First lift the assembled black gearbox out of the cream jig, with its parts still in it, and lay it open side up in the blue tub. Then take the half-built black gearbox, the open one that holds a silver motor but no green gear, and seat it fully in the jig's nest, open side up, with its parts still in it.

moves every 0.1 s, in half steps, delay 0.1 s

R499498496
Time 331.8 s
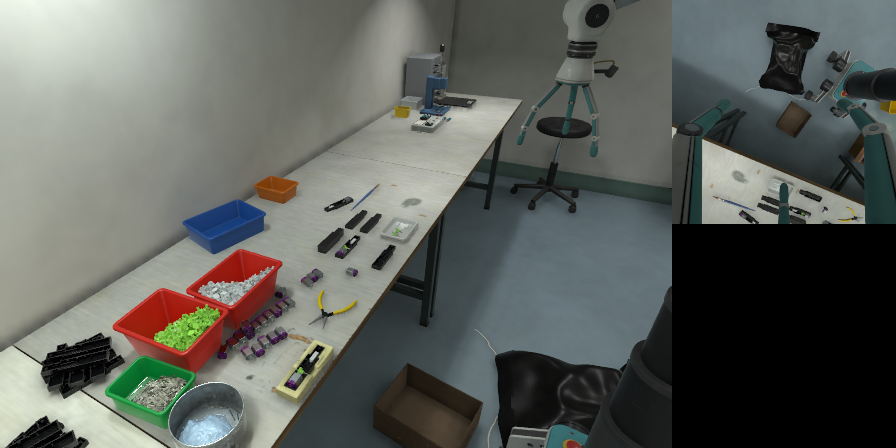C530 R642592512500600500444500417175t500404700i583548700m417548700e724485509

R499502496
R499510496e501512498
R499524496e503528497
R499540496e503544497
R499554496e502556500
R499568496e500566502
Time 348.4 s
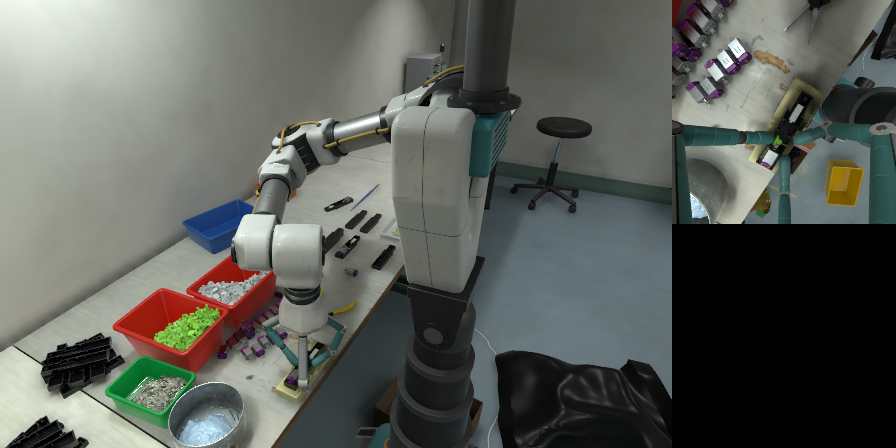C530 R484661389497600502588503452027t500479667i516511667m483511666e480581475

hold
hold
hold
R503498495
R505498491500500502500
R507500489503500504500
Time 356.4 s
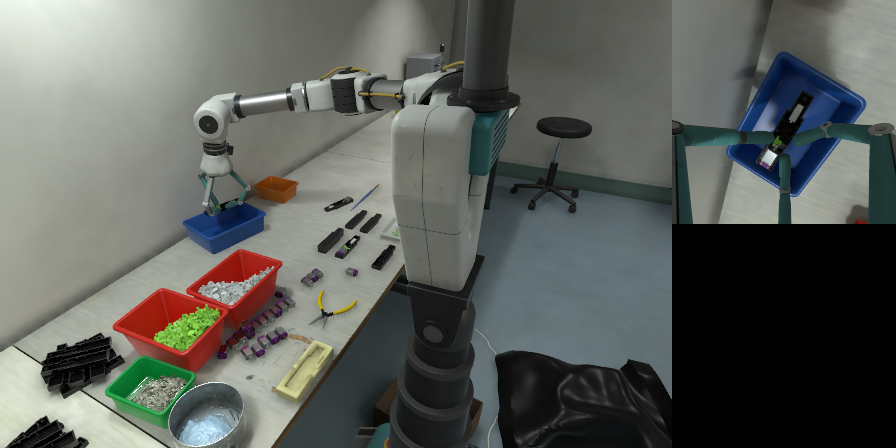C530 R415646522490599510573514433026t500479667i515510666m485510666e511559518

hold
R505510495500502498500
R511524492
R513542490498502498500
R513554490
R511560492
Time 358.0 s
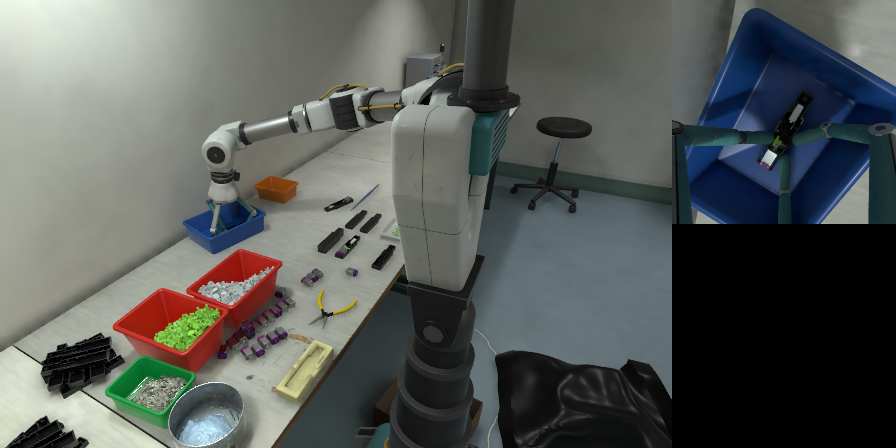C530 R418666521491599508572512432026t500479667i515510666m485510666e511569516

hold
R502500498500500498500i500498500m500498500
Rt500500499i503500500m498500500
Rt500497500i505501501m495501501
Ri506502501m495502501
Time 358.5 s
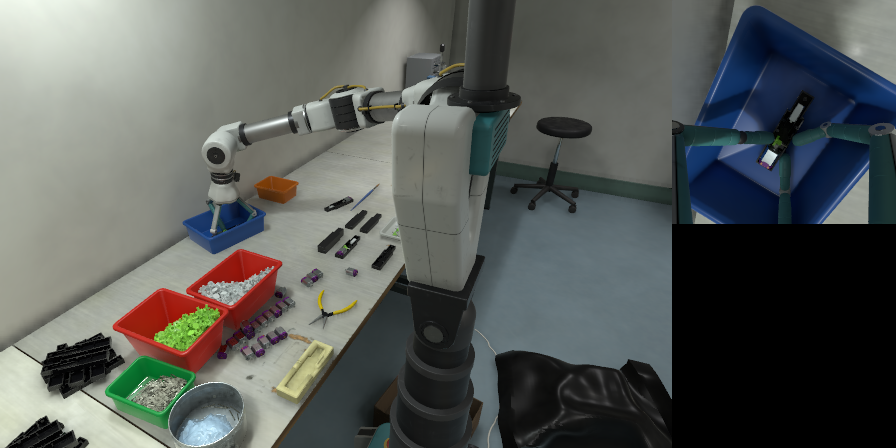C530 R418666521492599508572512432026t500479667i515511666m484510666e510569515

Rt500496501m496502501
R500498498t500497502
hold
R500496498
R502494498
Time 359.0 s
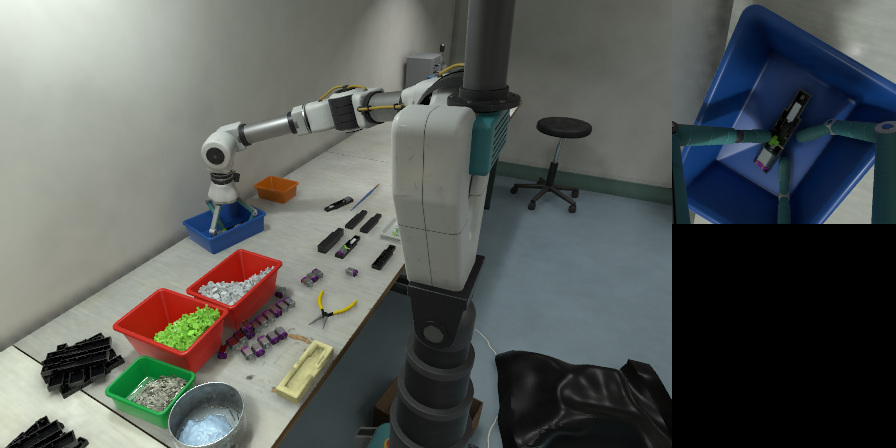C530 R418666521492599508572512432037t500475668i521512667m479512667e510569515

R502490498
R502478498
R500460498
R500436498t500501499
R502414498
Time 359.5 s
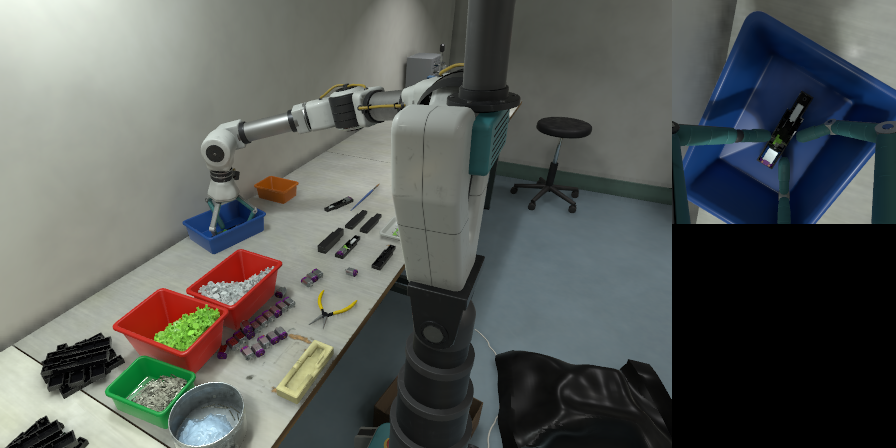C530 R418664521492599508572512432037t500474668i521512667m479512667e510568516

R517402508
R546400524
R570420539500496500500
R585448549500488500500
R585474549500476498500e586480541
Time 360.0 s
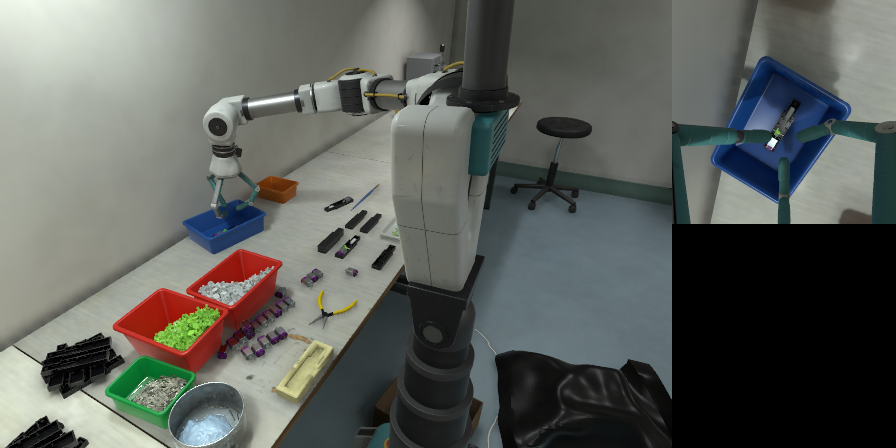C530 R423647524492599509572512432036t500475667i521512667m479513667e518560522

R574490542500464498500
R563496536502456498500
R555496531502450498500
R548496528502450498500
R546496524500450498500
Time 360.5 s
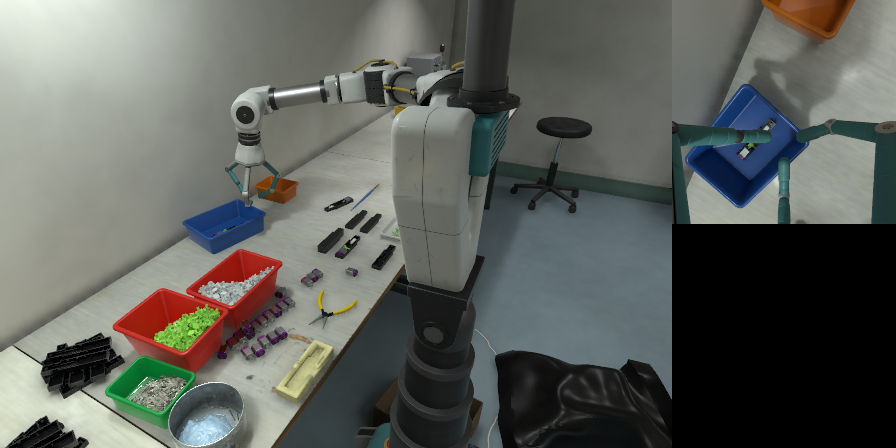C530 R437644533491599507586512451036t500475667i521512667m479513667e533557528

R544498524500450498500
R541496523502448500500
R541496523502448500500
R539498521502450500500
R539498521500450498500
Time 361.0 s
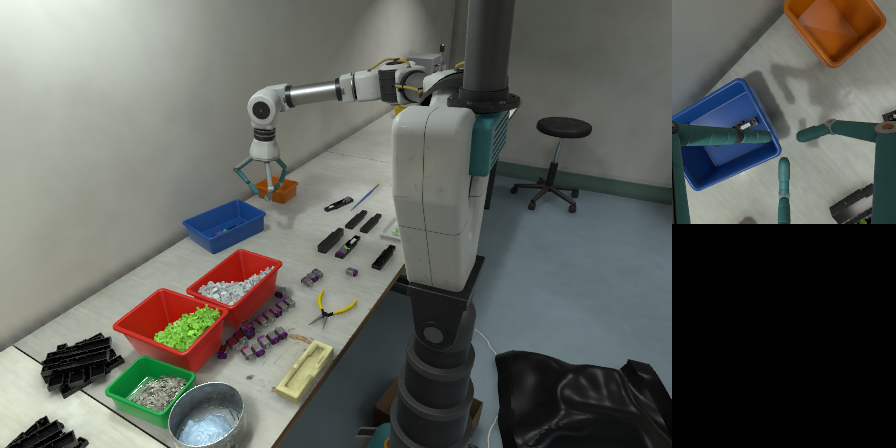C530 R446643538489599504598511484036t500475667i521512667m479513667e542557531

R537498521502450498500
R537496521502450498500
R537496519502450498500
R537496519500448498500
R535498519500448500500
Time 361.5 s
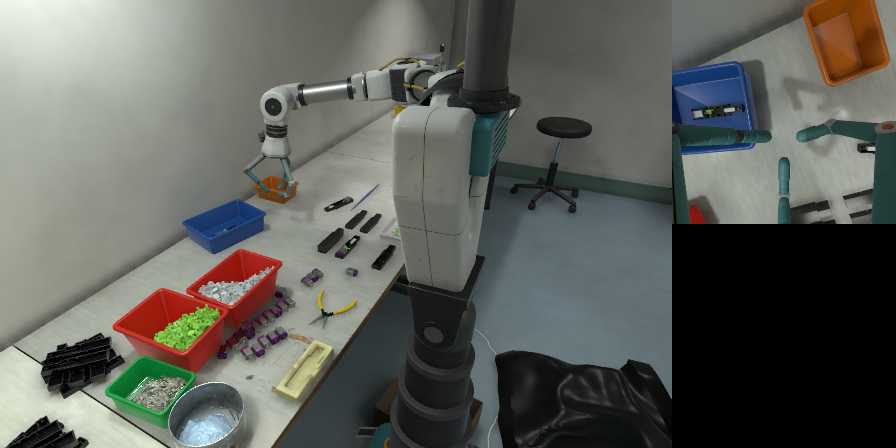C530 R453644543490599501598510519036t500475667i521512667m479513667e549557532

R535498519500450500500
R535496519502450500500
R535496519502450498500
R533496520502450498500
R533498518502450498500
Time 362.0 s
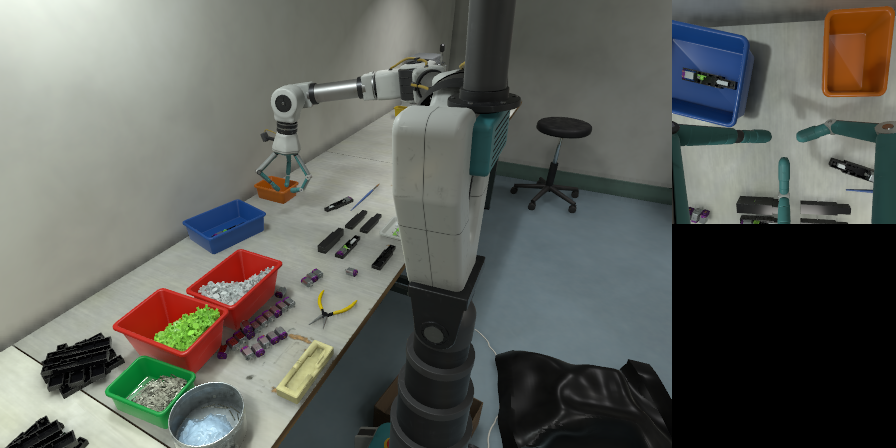C530 R460643547490600498585509552036t500475667i521512667m479513667e555557533

R533498518502450500500
R535496517502448500500
R535496517500448500500
R533496520500448498500
R533498520502450498500e512494500
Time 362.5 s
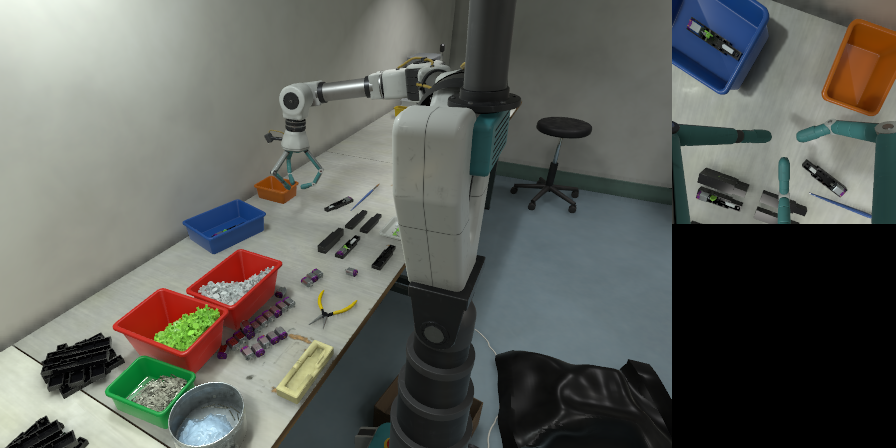C530 R467644551492600496562508578036t500475667i521512667m479513667e559557533

R533496518502450498500
R533496518502450500500
R535496517502450500500
R535498519502450498500
R535498519502450498500
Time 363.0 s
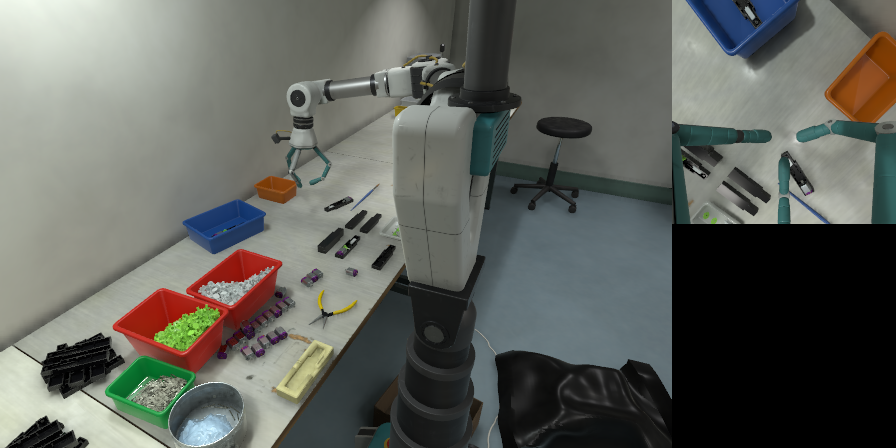C530 R474643555495600494531507595036t500475667i521512667m479513667e562556533

R535496519500448498500
R537496519500448498500
R537496519502448500500
R537496521502450500500
R539496521502450498500
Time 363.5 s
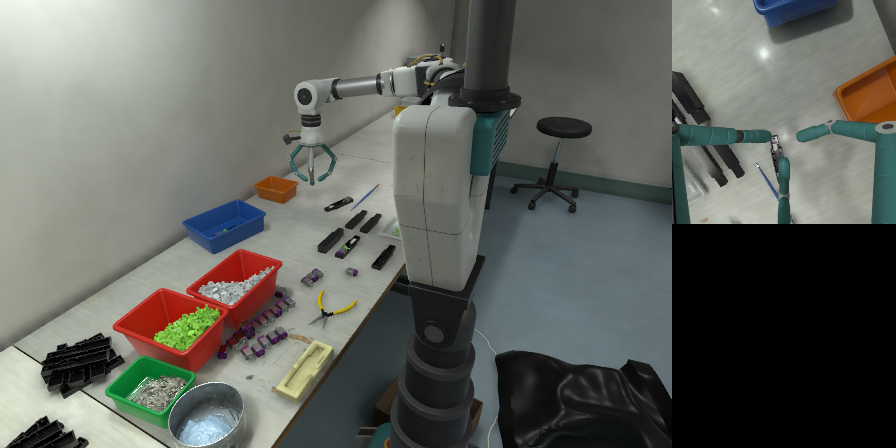C530 R481644559498600493496507600036t500475667i521512667m479513667e565555533

R539496521502450498500
R541498523502450498500
R543498522502450498500
R546498524500450498500
R548498524500448498500
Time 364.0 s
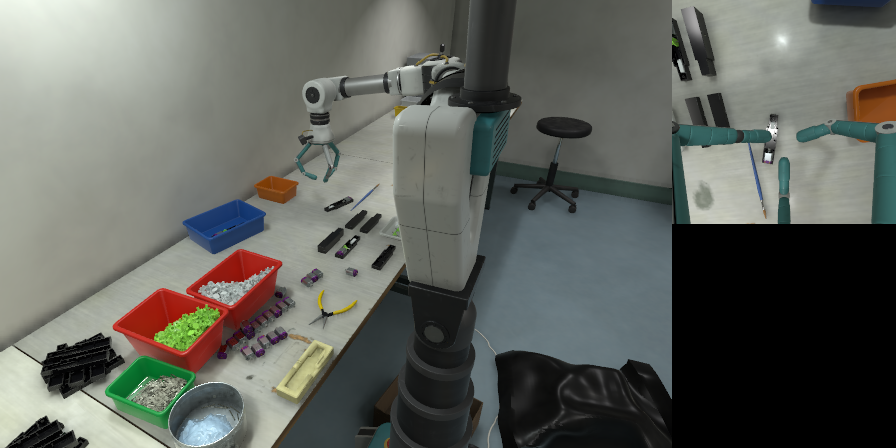C530 R489644565501600494462506592036t500475667i521512667m479513667e569555533

R550502527502448500500
R552518527502456500500
R552542527502466500500
R541560523
R526568513500490500500
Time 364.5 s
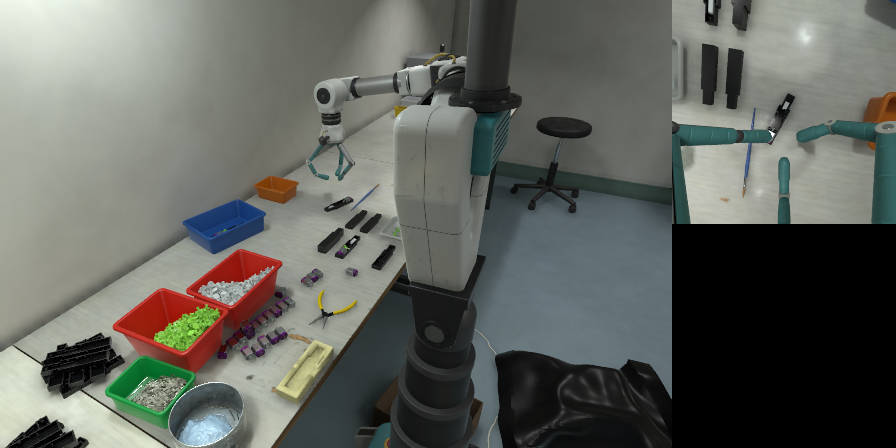C530 R499646570503600496434505575036t500475667i521512667m479513667e575555532

R513556504
R504534499
R502514498
hold
hold
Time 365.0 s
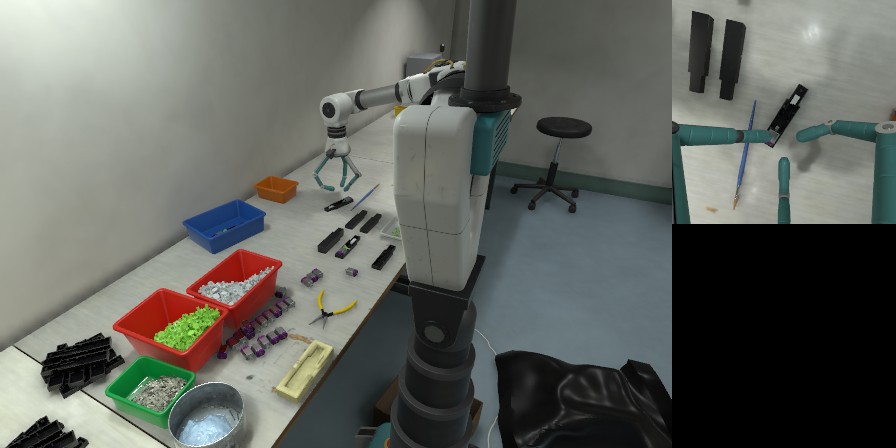C530 R502657572504600496431506572036t500475667i521512667m479513667e574558532

hold
R500506498
R500512498
R499514496
R501510496
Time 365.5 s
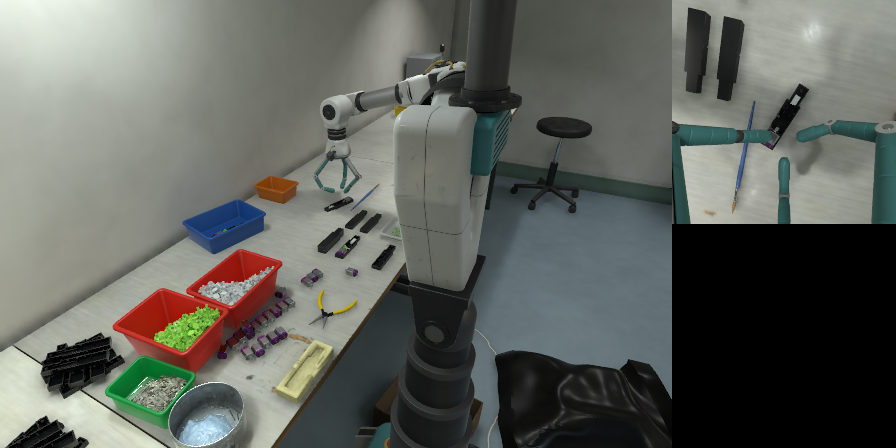C530 R502659572504600496431506572036t500475667i521512667m479513667e574558532

R501506496
hold
hold
hold
hold
R501506490502502500500t500498500i502501500m498501500
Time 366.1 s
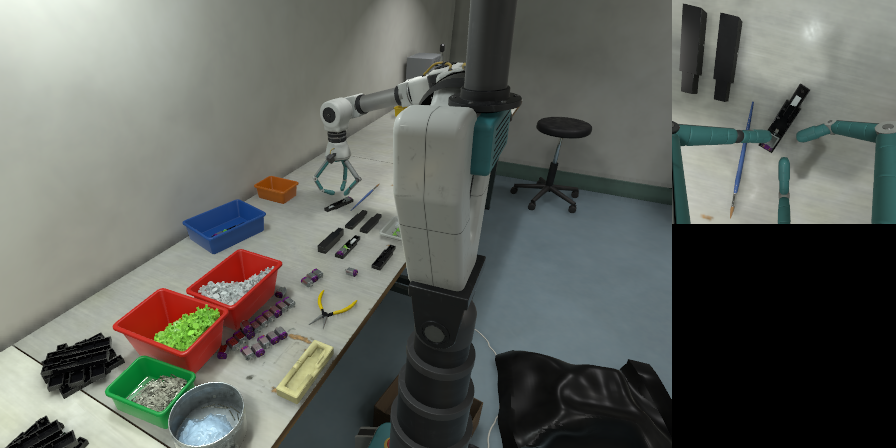C530 R502660572504600496431506572036t500475667i521512667m479513667e574559532

R500516482502506500500e494500501
R499524480t500498500
R500526482
R500522488500502500500
R501518492
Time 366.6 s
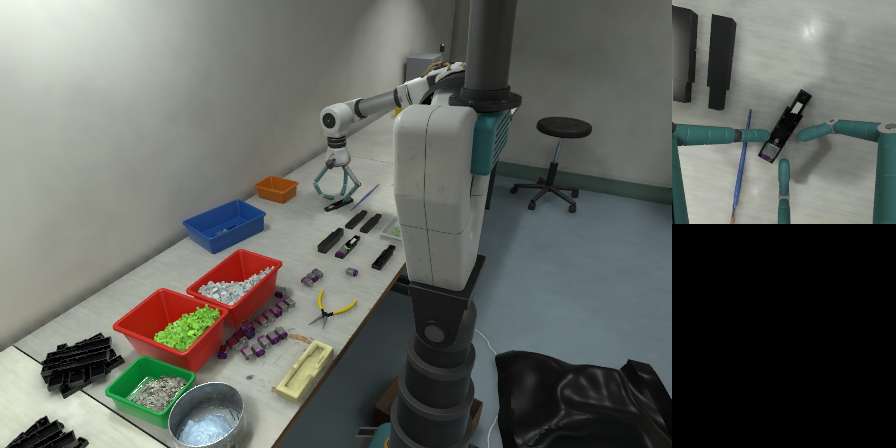C530 R502664570504600496433505574041t500473667i523513667m477514668e573559532

R501510496
R499506496
hold
hold
R502498498
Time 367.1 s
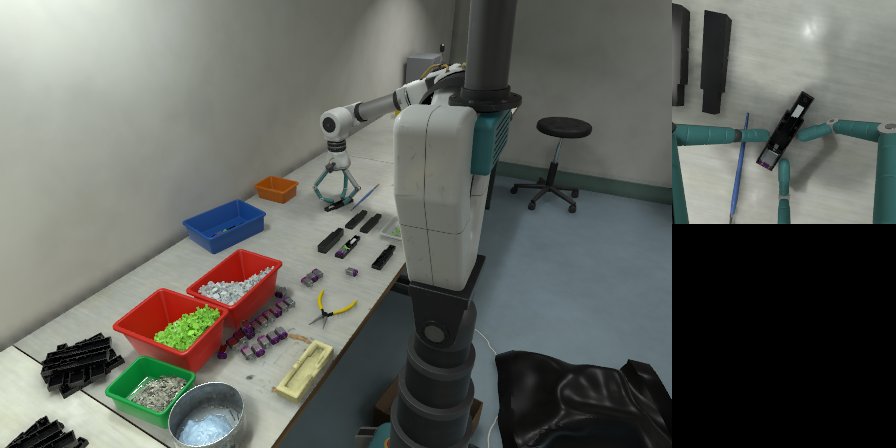C530 R502667570504600496433505574041t500473667i523513667m477514668e573560532

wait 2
Rt500505500i496497500m504497500
hold
Rt500505500i496498500m504498500
Rt500501500i499500500
Rt500504498i496498498m504498498
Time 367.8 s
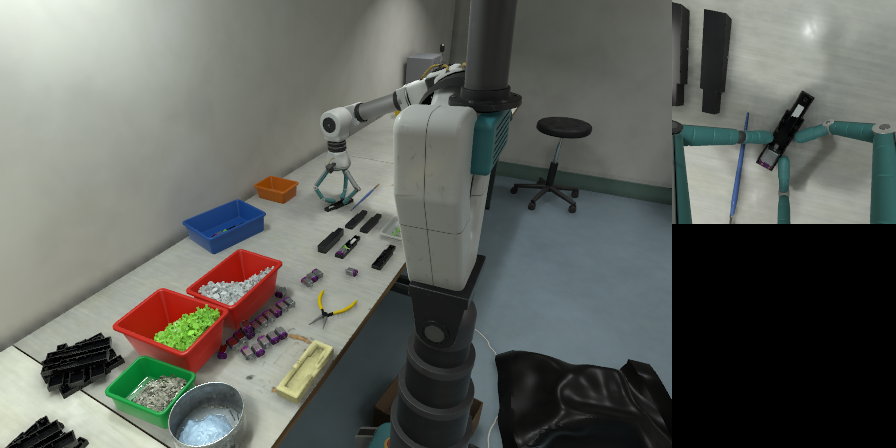C530 R502667570504600496433505574031t500478667i519511667m481511668e573560532

Rm504497498
hold
Rt500503499i498498499
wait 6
R499498496497500496500
R499498496495500495500
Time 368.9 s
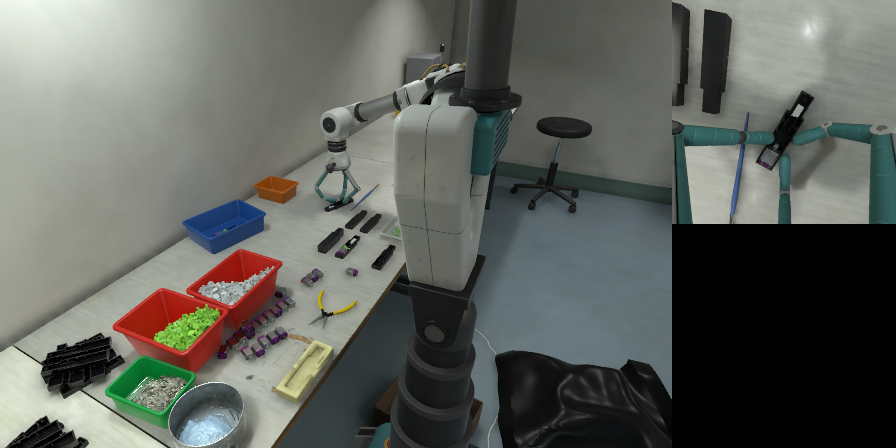C530 R502667570504600496433505574027t500479667i516511666m484511666e573560532

R500500498493500493500
R502500498493500493500
R502498498493500495500
R502496498
R502492498
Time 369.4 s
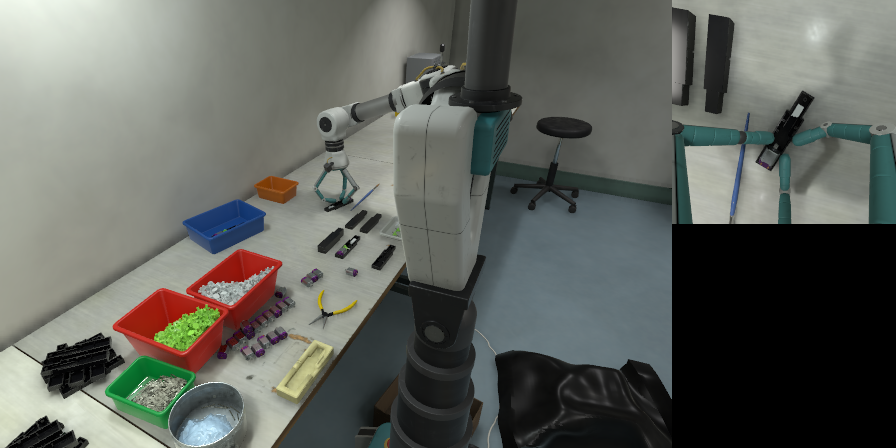C530 R502667569508599492433511574026t500479667i515510666m485510666e569561532

R501488496i500498501
R499482496
R499478496
R500476498
R502476498
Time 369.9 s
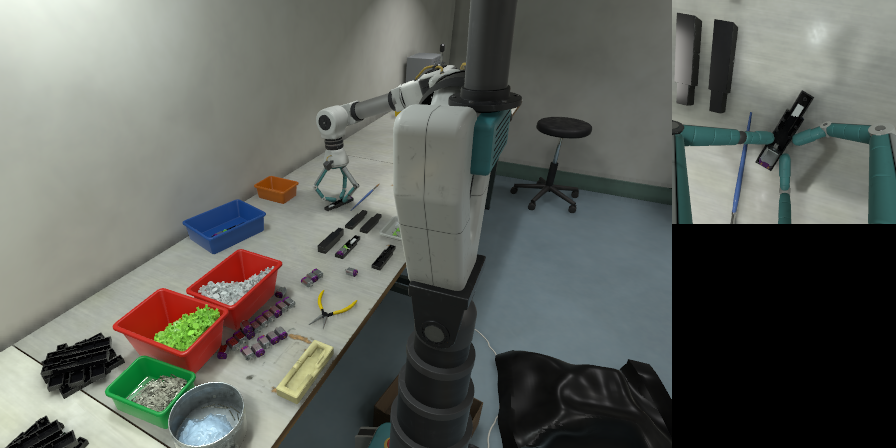C530 R503665569508599491434512574026t500479667i515510667m485510666e569561532

R502478498
R502482498
hold
R499490496
hold
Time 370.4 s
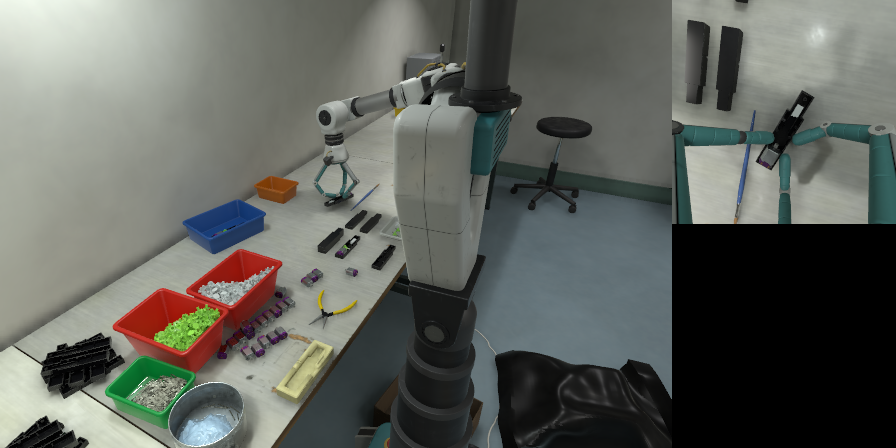C530 R503662569508599491434512574026t500479667i515510667m485510666e570559532

Ri499498499
hold
hold
R501484490
R499470478
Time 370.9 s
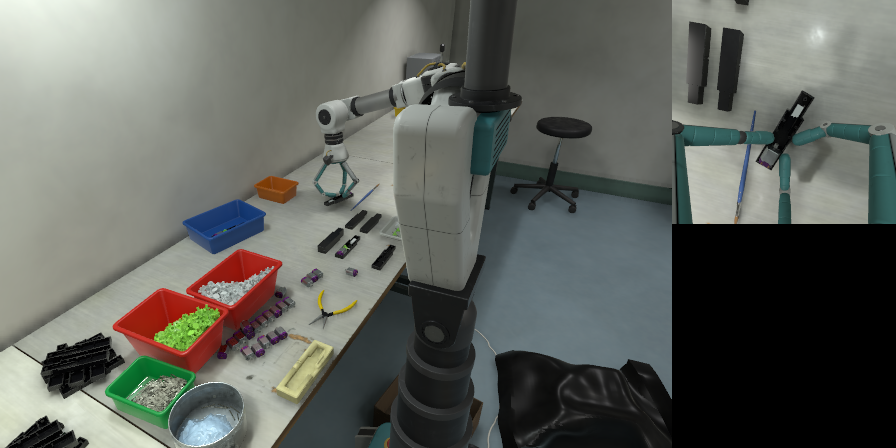C530 R503661569508599491434512574026t500479667i515510667m485510666e570559532

R496460456
R495456432
R491454408500506500500
R491456390502514498500
R490462380502526498500
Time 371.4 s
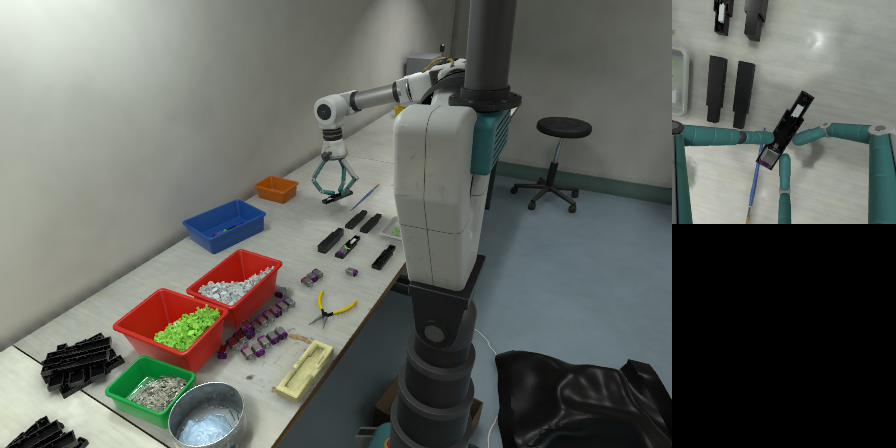C530 R501654558508599491435512575026t500479667i515510667m485510666e575557532

R489470376502538498500
R490478380502546498500
R491486386502548498500
R491492392502550498500
R492496398502550498500
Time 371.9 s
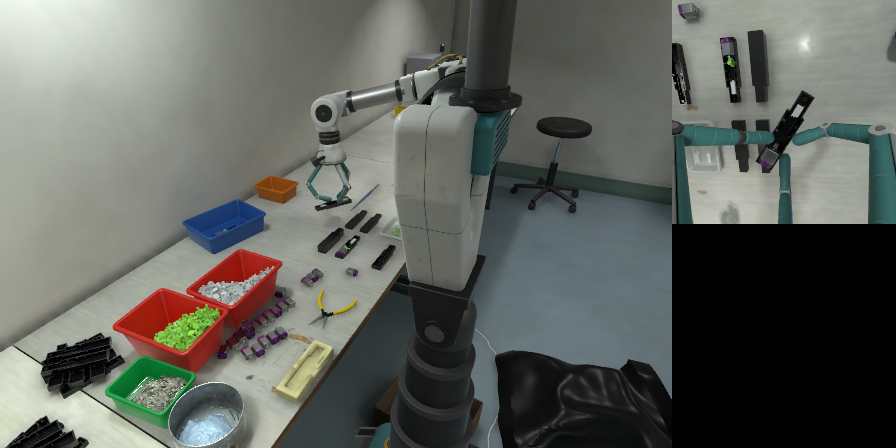C530 R499650535507599491457511590026t500479667i515510667m485510666e580555531

R493498402502552498500
R493498406502552498500e494500501
R493498408502550498500e492500501
R492496412502550498500e494498503
R492496414502550498500
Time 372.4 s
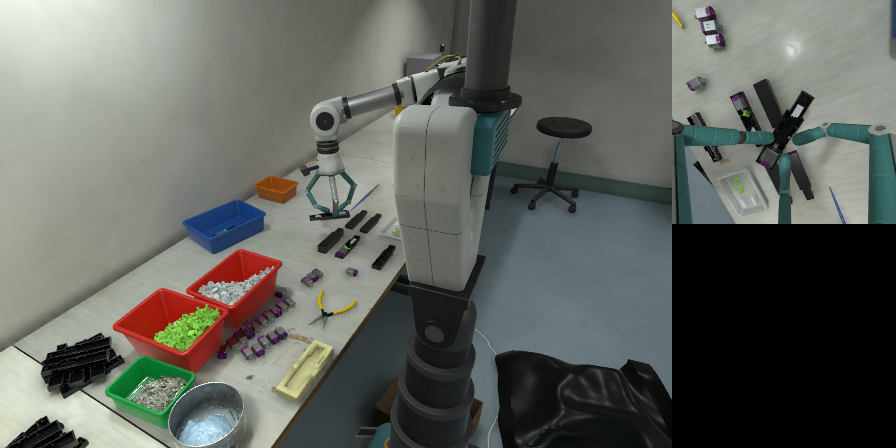C530 R497650516506599491491510599026t500479667i515510667m485510666e579555531

R493498416504550497500
R493498416504550497500
R495498416504550499500
R495498418502552500500
R495498418502552498500
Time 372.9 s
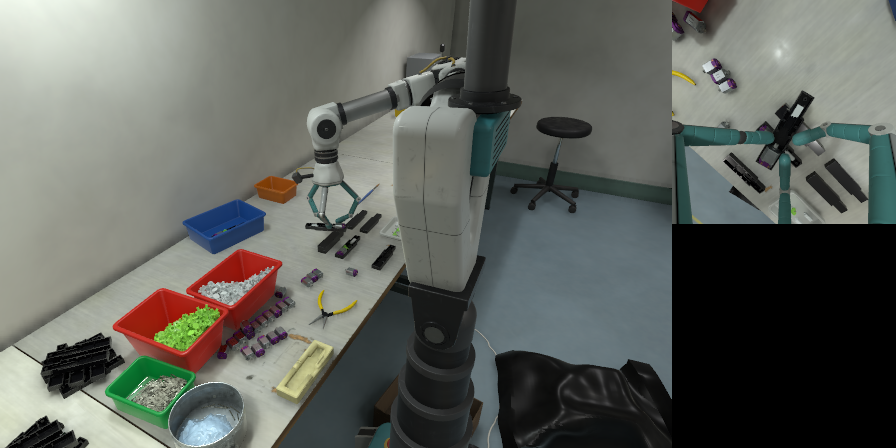C530 R496650500504600492525507596026t500479667i515510667m485510666e575556532

R493498420502550498500
R493498420504550497500
R493496420504550497500
R493496422504550497500
R493498422504550497500
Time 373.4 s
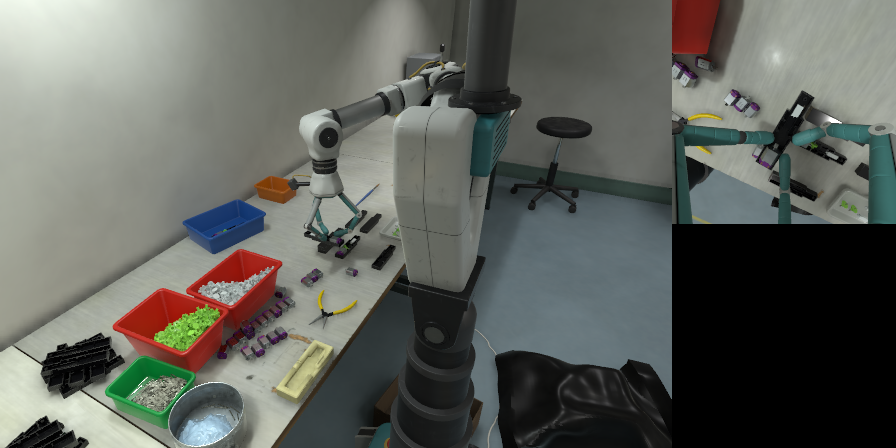C530 R494650484502600493557504582026t500479667i515510667m485510666e568559532

R493498420504550497500e449514499
R493498420504552497500e445512497
R493498420504552497500
R493498420504552497500
R495498418502550498500
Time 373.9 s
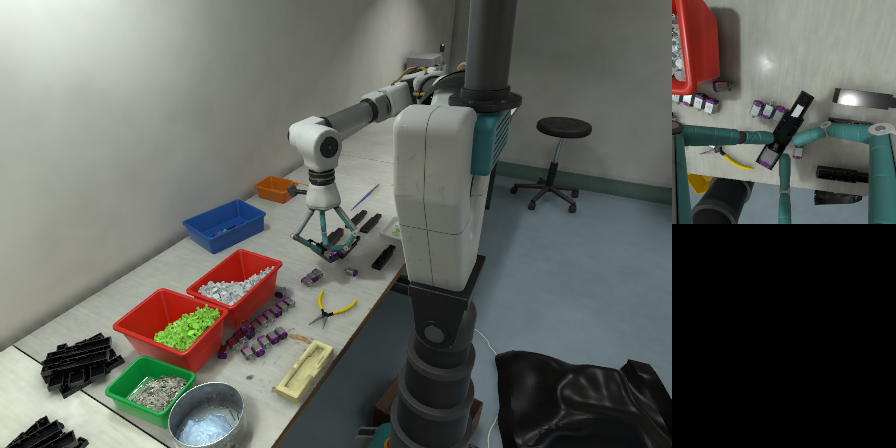C530 R492650469502600495582501557026t500479667i515510667m485510666e556562532

R493498418502550500500
R493498416504550499500
R493498416504550497500
R492498414504550497500
R492498412504552497500e413530468
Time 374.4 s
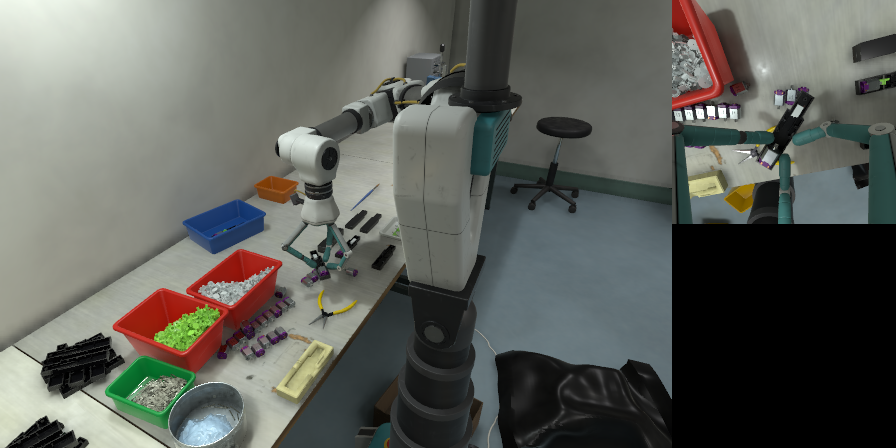C530 R491650453502600496597499526026t500479667i515510667m485510666e541568529

R494498410504552497500
R493500408504552497500
R493498404504550497500
R490498400504550499500
R490498396504550499500
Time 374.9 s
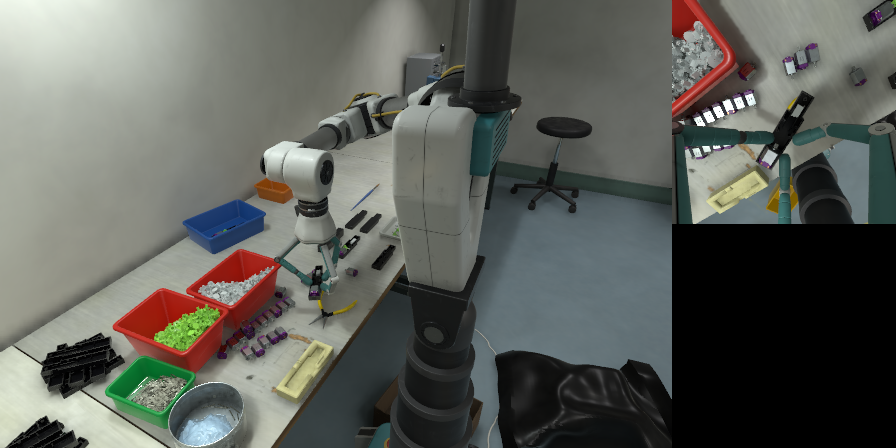C530 R489650435503600498600497491026t500479667i515510667m485510666e521575520

R489500390502550500500
R490502384502550498500
R489506376502544498500
R489512372502536500500
R489520376502522500500e425540391
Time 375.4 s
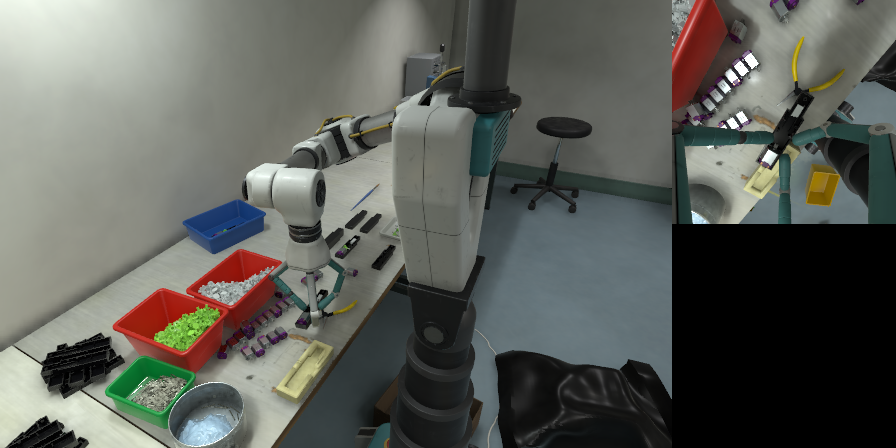C530 R487651413503600499591497459026t500479667i515510667m485510666e502585502

R491526388
R493528408
R496526426
R496520444
R499514460
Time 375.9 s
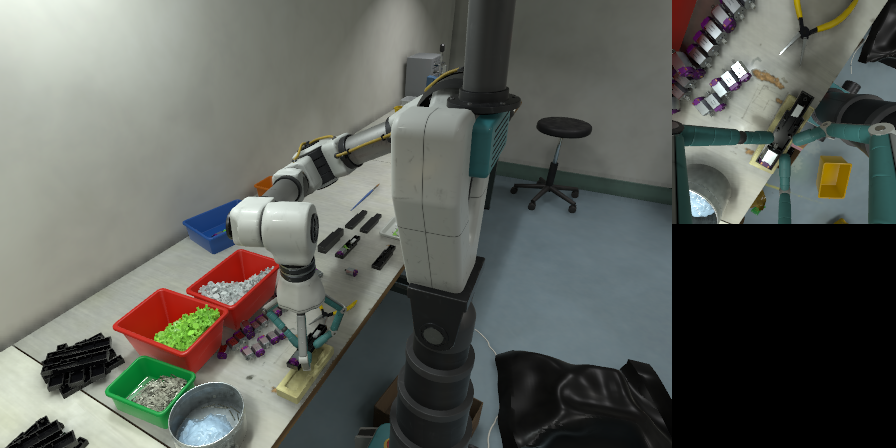C530 R485656393503600500588497452026t500479667i515510667m485510666e489593482

R498508472
R500506484
R499502490
hold
hold
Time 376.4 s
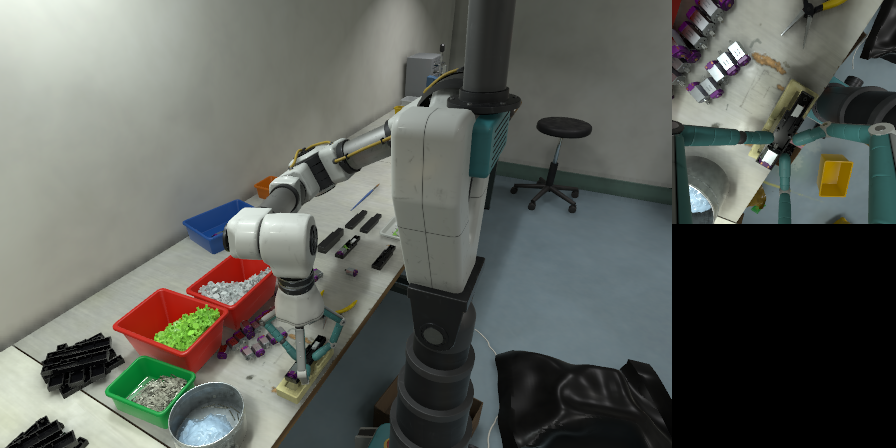C530 R485658389503600500588497452026t500479667i515510667m485510666e488595477

R501500496
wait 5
R500500498
hold
hold
R498498500497502494500
R496498501495502491500
R496502501494500487500
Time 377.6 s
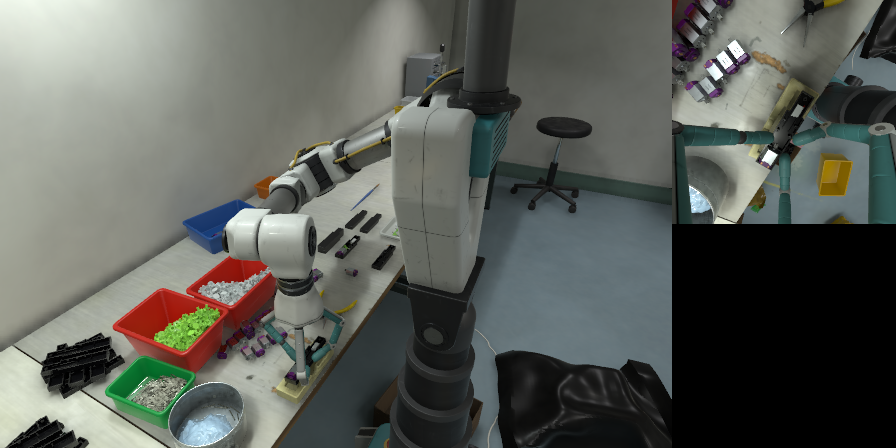C530 R485658389505600499588495452026t500479667i515510667m485510666e488595477

R498508498496500486500
R500512498
R500514498499500492500
R500512498
R500510498
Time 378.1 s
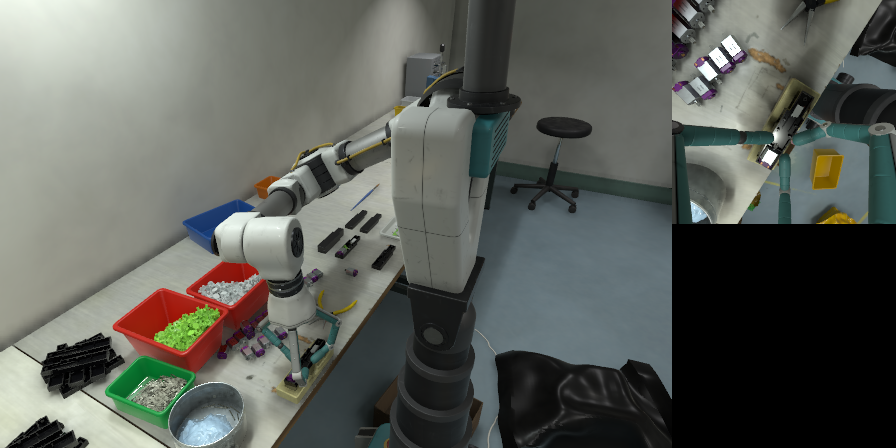C530 R485660389512599496587488452026t500479667i515510667m485510666e490596478

R499506496
R499504494498500502500
R499502494497500505500
R499502496493502505500
R498502498
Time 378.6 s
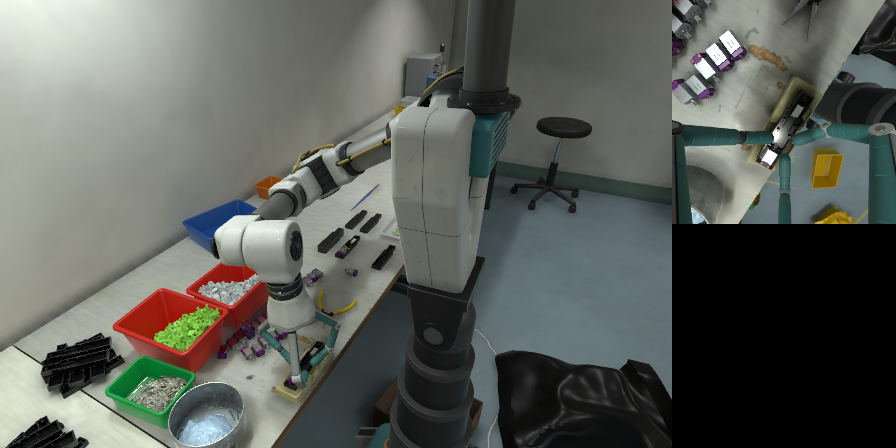C530 R484662388512599495587488452026t500479667i515510666m485510666e490597479

R498502500494502503500
R496500499498500502500
R496500499501500504500
R498500498505500507500
R500502498508500513500
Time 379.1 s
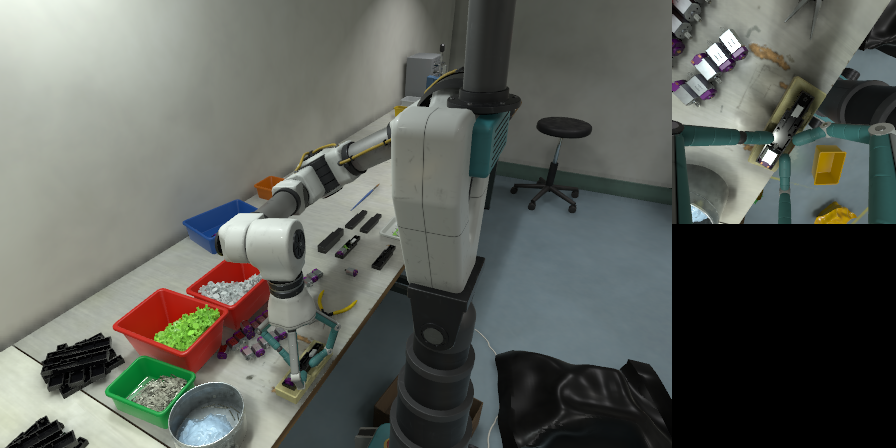C530 R483662388509599493587488452026t500479667i515510666m485510666e492598481

R502504498510500517500
R502508498511500521500
R502508498511500519500
R502508498508500515500
R502506498505500509500
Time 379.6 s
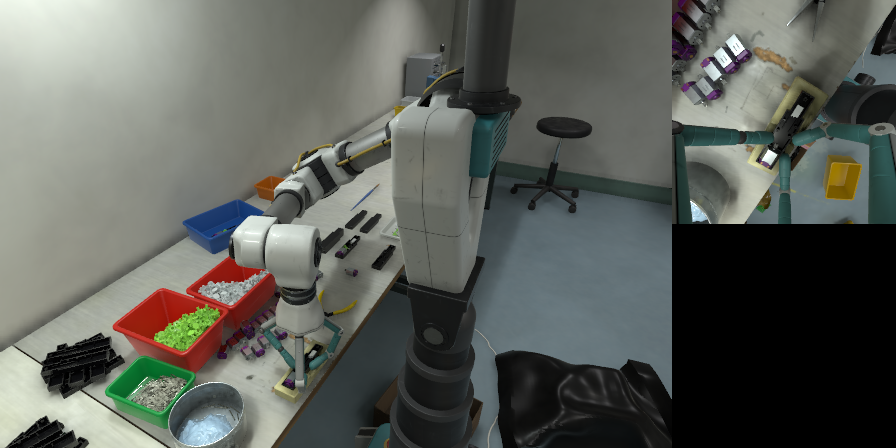C530 R483663389498600499587502451026t500479667i515510666m485510666e490597478

hold
hold
hold
hold
Rt500502500i500499500m501499500
Rt500500499i500500501m501500500
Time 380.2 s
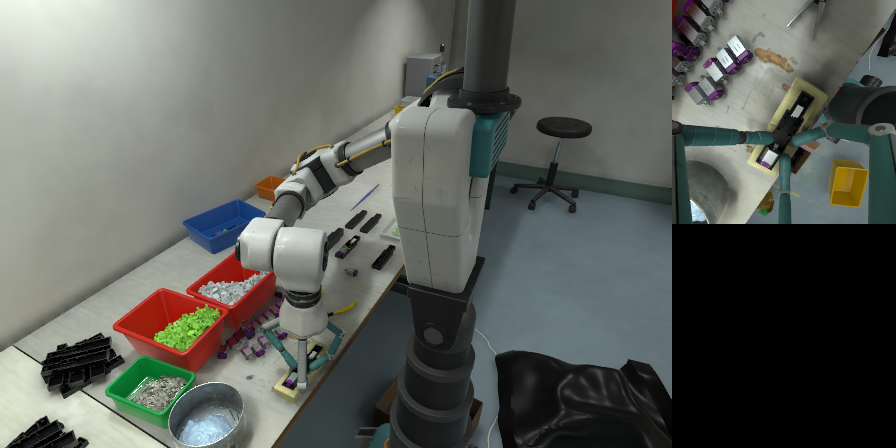C530 R482664389494600501587505452026t500479667i515511667m485510666e489597477

Rt500499500i501501500m499500500
Rt500498500i502501500m498501500
Rt500498500m497501500
hold
Rt500499501i502501501
Rt500499500
R502498498
R502496498t500499500i502501501
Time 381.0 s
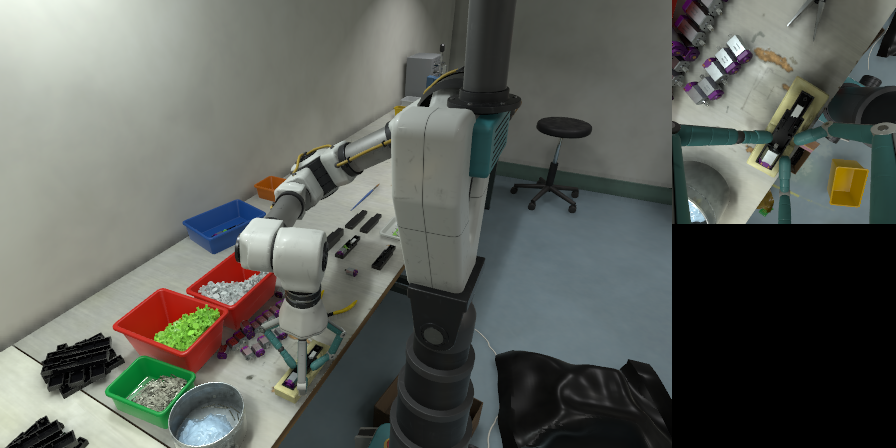C530 R483664389495600501587505452030t500477666i517511666m482511666e489597477

R502486498
R502468498t500501500
R502448502i502500500m499501500
R505430505t500501501m498500501e481462507
R508424511t500500501m498500501e472438514
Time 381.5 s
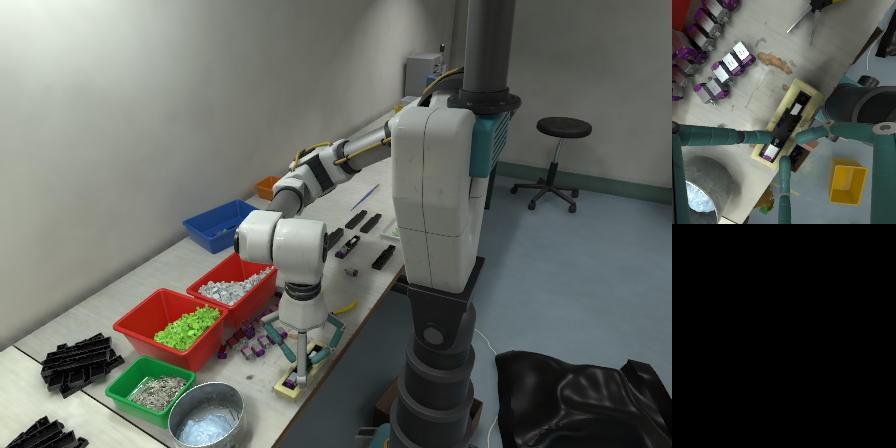C530 R483659389495600501587505451032t500477666i519512667m482512666e488595477

R510426517e472432518
R510438517e480440519
R510454515e486450518
R508468511e488456514
R507480505e489460512
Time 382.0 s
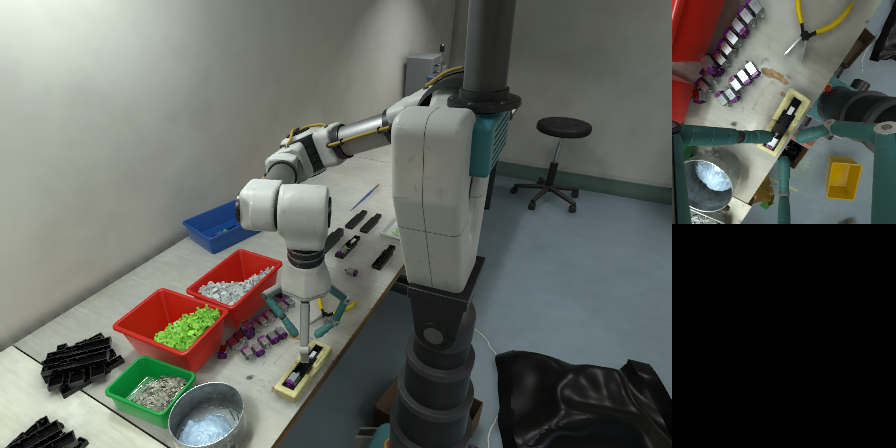C530 R484646392494600501587505452033t500477667i520512667m480511667e483584480

R505488503e493472507
R502492500e495480507
hold
hold
hold
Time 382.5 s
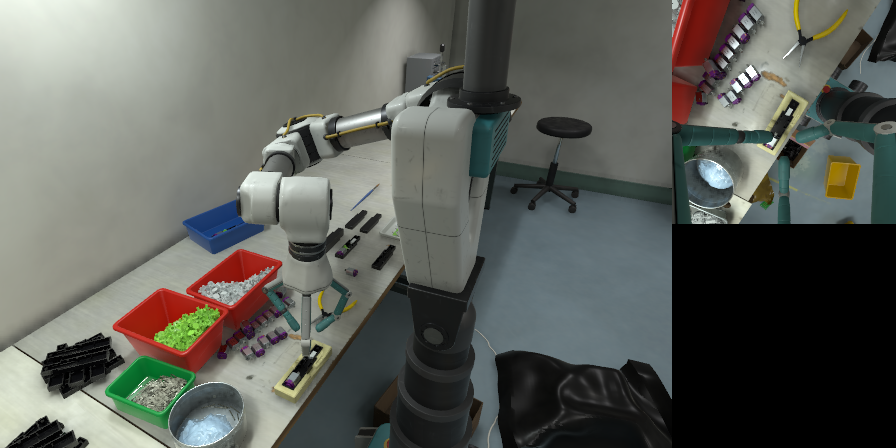C530 R485644393495600501587505452033t500477667i520512667m480511667e482578481

hold
hold
hold
hold
hold
